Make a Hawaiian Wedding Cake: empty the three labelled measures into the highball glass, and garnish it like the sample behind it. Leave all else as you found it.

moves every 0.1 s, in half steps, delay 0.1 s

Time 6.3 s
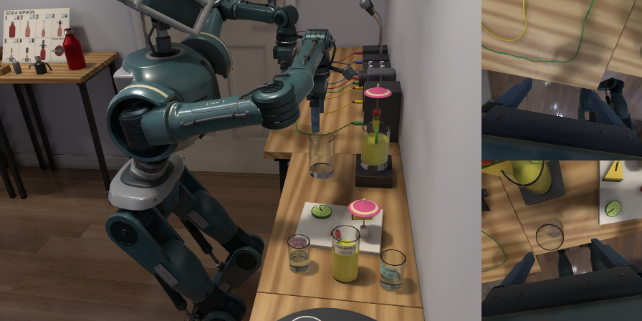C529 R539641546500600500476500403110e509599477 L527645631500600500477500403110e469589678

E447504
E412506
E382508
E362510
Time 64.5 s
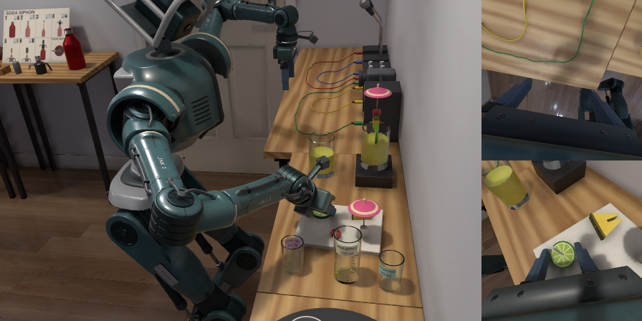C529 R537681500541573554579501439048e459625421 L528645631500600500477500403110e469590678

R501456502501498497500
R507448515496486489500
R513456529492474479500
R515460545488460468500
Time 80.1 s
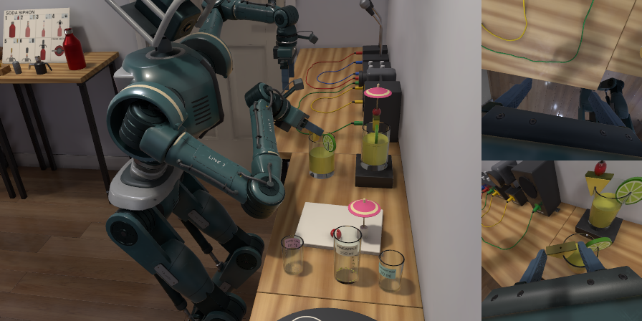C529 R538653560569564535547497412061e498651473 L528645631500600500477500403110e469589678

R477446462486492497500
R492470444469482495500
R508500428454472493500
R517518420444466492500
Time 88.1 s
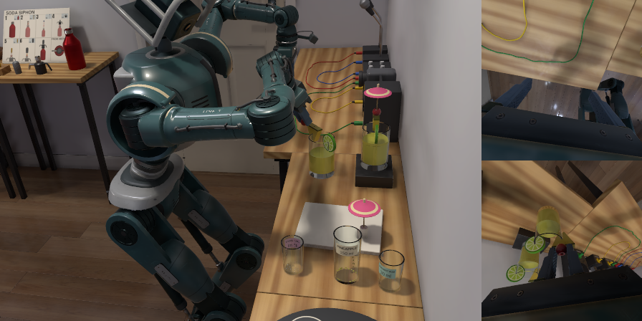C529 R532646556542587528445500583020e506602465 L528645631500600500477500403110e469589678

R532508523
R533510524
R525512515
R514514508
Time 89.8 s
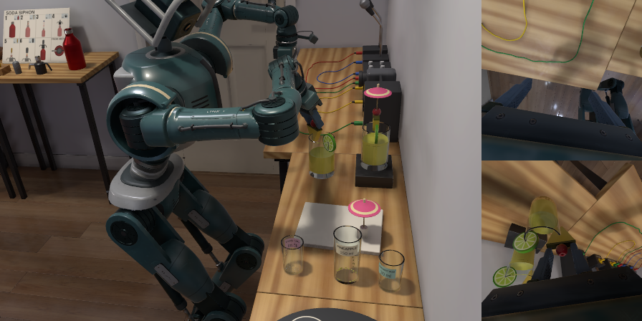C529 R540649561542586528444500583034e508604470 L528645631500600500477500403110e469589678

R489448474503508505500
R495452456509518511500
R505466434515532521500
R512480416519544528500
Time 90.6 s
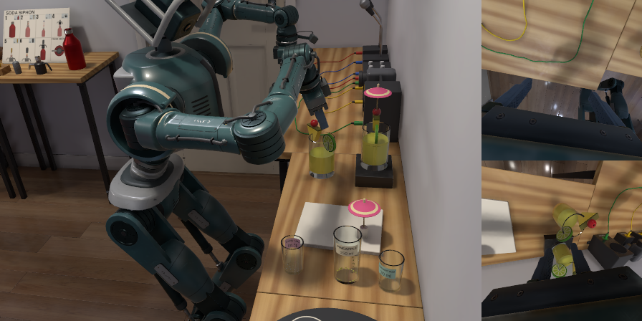C529 R543638532527592529497470595034e497604448 L527645631500600500477500403110e469589678

R524508399514558536500
R524512399514558536500
R524516399512558535500
R525516401507558535500
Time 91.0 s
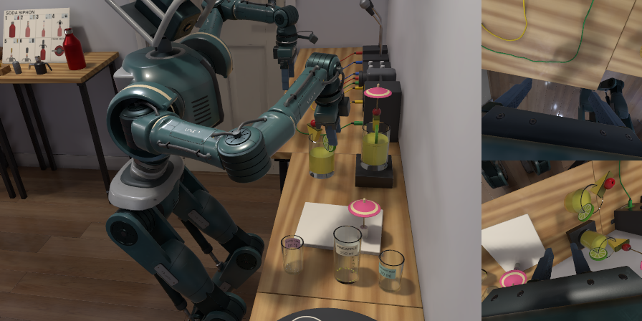C529 R547639513517594530539465585034e491607441 L528644631500600500477500403110e469589678

R523518402506558536500e482500483
R521524403504558535500e484500484
R521528403503558533500e488504488
R522530408501556532500e498506497
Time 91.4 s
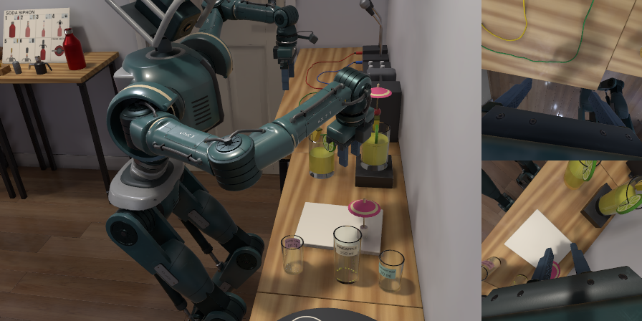C529 R552644493505595530578477558034e487608437 L527645631500600500477500403110e469589678

R519532419499548529500e500506500
R514532433498540524500
R509524453499528517500
R506516471499518510500
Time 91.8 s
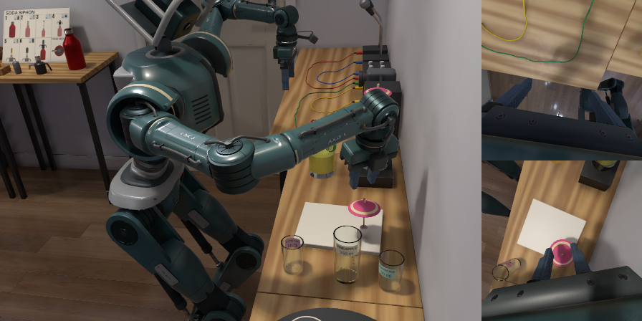C529 R556650476495595530596496527034e487610436 L528645631500600500477500403110e469589678

R502510485499508505500
hold
hold
hold
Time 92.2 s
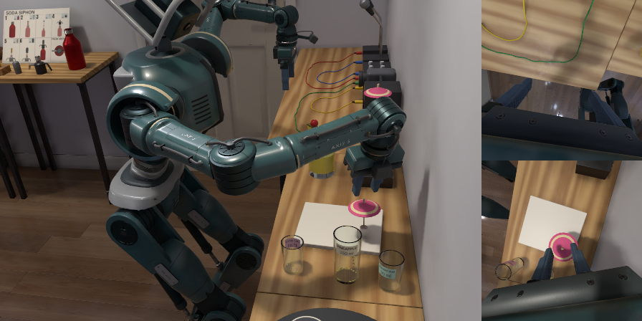C529 R556652474494595530597499524034e487610437 L528645631500600500477500403110e469589678

R502500499
hold
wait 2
R498512501499502498488
R499526503
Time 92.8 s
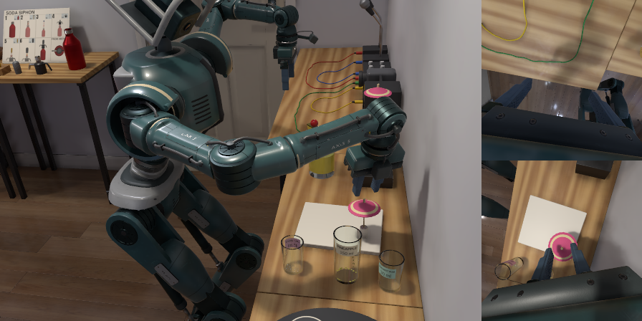C529 R556652474494595530597498524034e487610437 L528645631500600500477500403110e469589678

R498532501
R500526500
R500516500
hold
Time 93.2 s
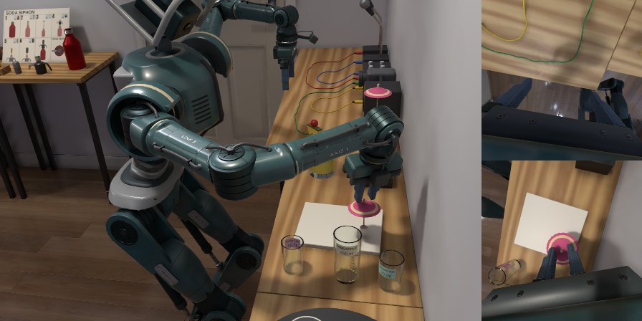C529 R556658474495595530597498523022e486613436 L528645631500600500477500403110e469589678

hold
R500500500
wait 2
R500500500500500500493
hold
R500500500500500500493
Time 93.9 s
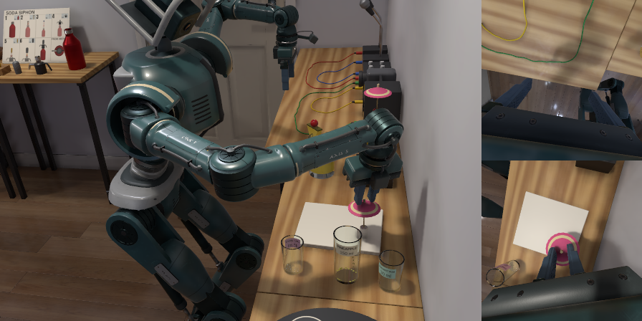C529 R556658474495595530597498523017e486613436 L528645631500600500477500403110e469589678

hold
R500500500500500500496
hold
R500500500500500500497
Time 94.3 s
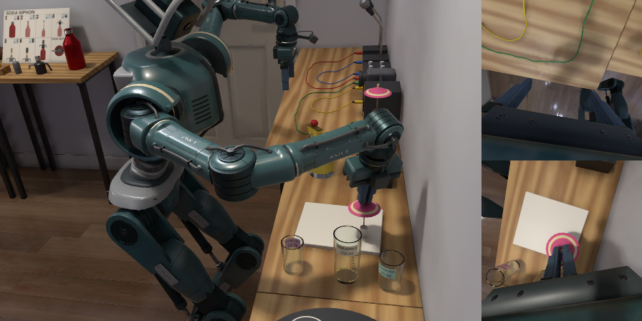C529 R556658474495595530597498523005e486613436 L528645631500600500477500403110e469589678

hold
hold
hold
R500482500
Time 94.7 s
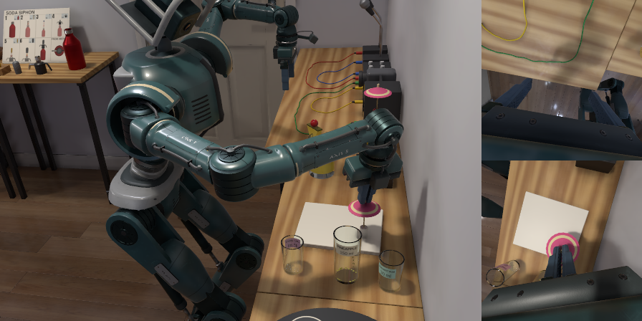C529 R556658474495595530597498523004e486613436 L528645631500600500477500403110e469589678

R499462503
R498444508
R494440517e502468503
R488446547
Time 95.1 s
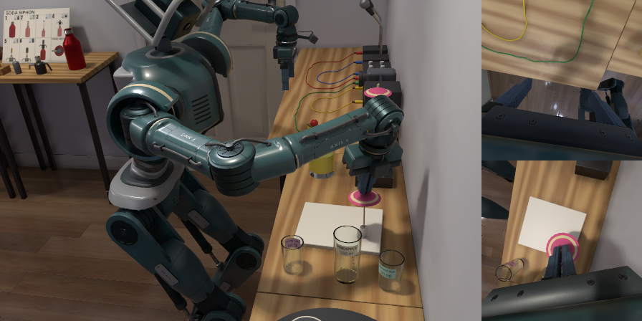C529 R556648476495595530597498523004e487609436 L528644631500600500477500403110e469589678

R482458579
R478466595
R477464598
R479462597e521474527
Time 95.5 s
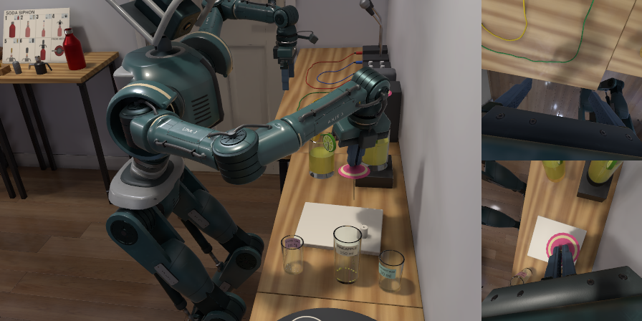C529 R552641491495596529597498523004e489606439 L528645631500600500477500403110e469589678

R483460596
R485460595
R485458595
R485458595503500501500
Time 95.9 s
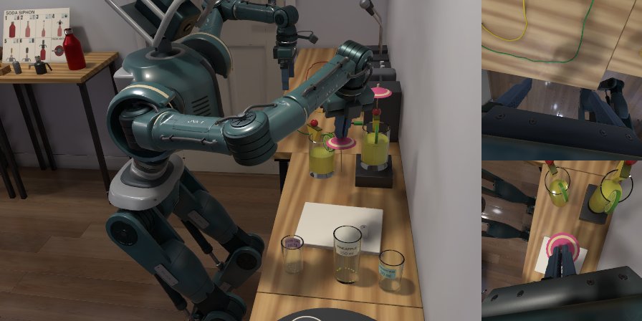C529 R547631514495596529597498523004e496600448 L528645631500600500477500403110e469590678

R485458595
R487460594e529470560
R488460596e525464564
R489464598501500502500e523468570
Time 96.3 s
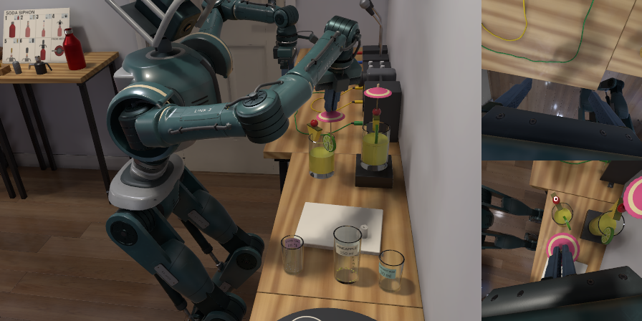C529 R545624531494595530597499523004e501596457 L528644631500600500477500403110e469590678

R487468599e523476573
R485476600503498501500e518478573
R484488594
R486502574503500501500
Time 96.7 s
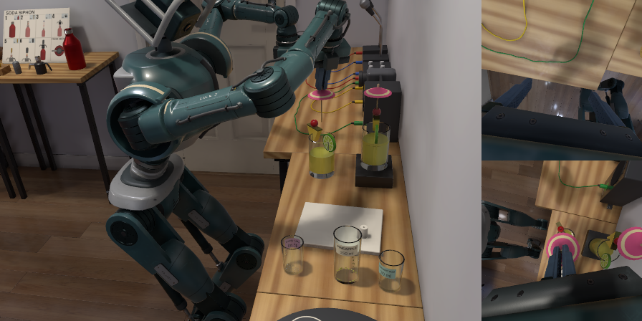C529 R541618552493595531597499524004e506590473 L527645631500600500477500403110e469589678

R489508548
R496508524
R498504508
hold
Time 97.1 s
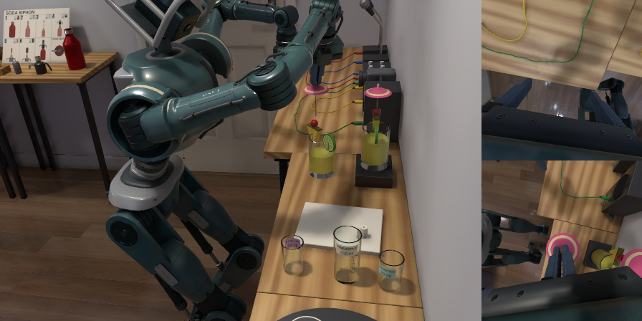C529 R539619561493595531597500524004e507589481 L528645631500600500477500403110e469590678

hold
hold
R500500500
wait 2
R497510502
R494518501503500501500
R494524501
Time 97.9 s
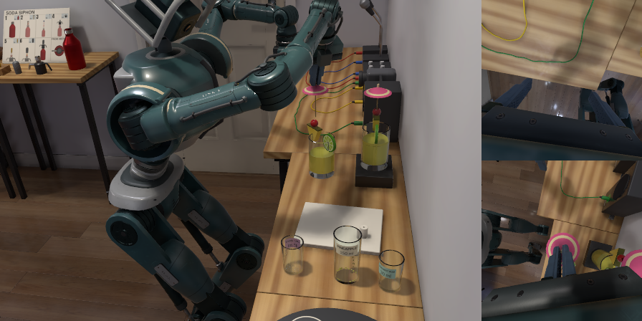C529 R539620561493595531597500524004e507590481 L528645631500600500477500403110e469590678

R498522501
R500522500
R500522500
R500520500
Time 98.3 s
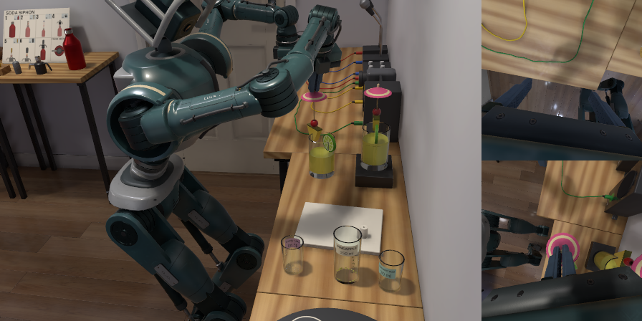C529 R538625562492594533597500524004e508594479 L528645631500600500477500403110e469590678

R500516500
R500510500
hold
hold
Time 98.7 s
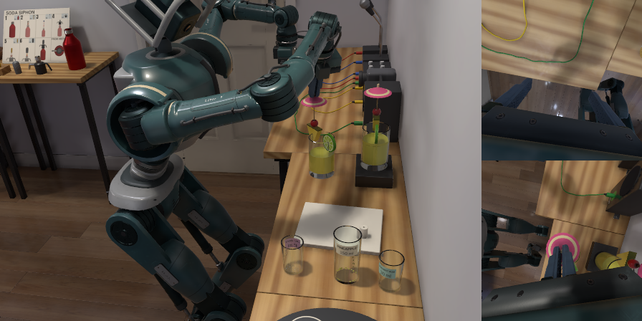C529 R538628562492594533597500524004e508595478 L528645631500600500477500403110e469590678

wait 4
R500508500
R500516500
R500518500
R500514500
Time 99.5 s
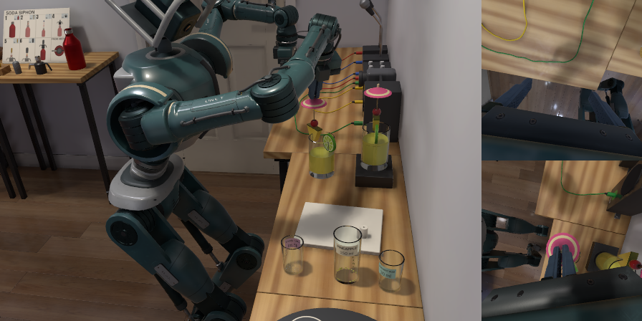C529 R538630562492594533597500524004e509596478 L528645631500600500477500403110e469590678

R500510500
R500510500
hold
Re499498498
R500504500
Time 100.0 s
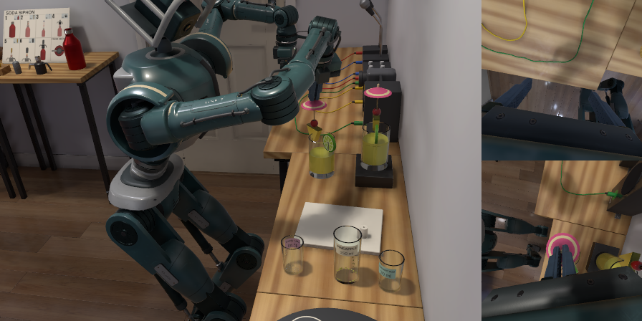C529 R538631562493594533597499524004e509596478 L527645631500600500477500403110e469590678

R500500500
R500494500
R500492500
R500492500
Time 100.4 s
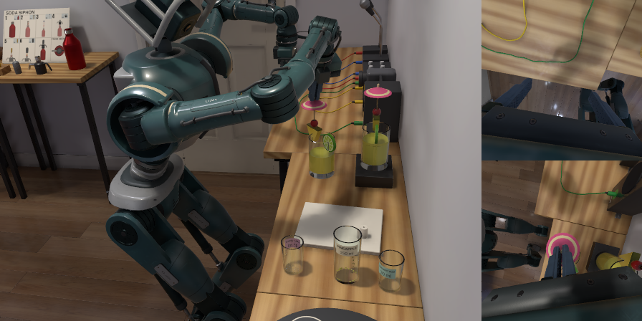C529 R538630561492594533597500524004e508595478 L528645631500600500477500403110e469590678

hold
hold
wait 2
R500504500
R500508500
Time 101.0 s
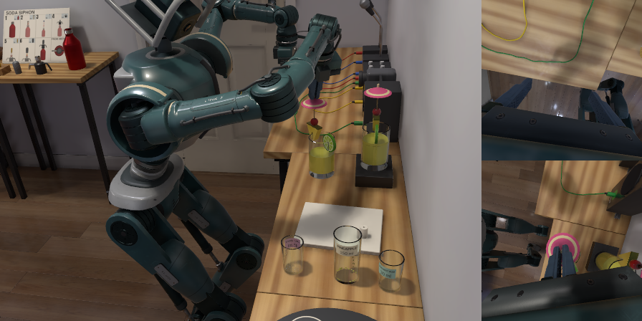C529 R538629562492594533597500524004e508595478 L528645631500600500477500403110e469589678

hold
hold
hold
R500500500500500500519
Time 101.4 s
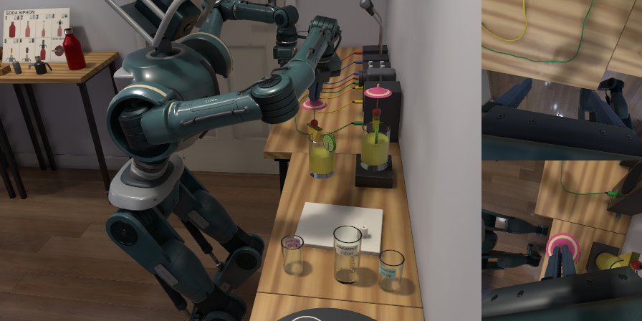C529 R538630562492594533597500524004e508596478 L528645631500600500477500403110e469589678

hold
hold
hold
hold
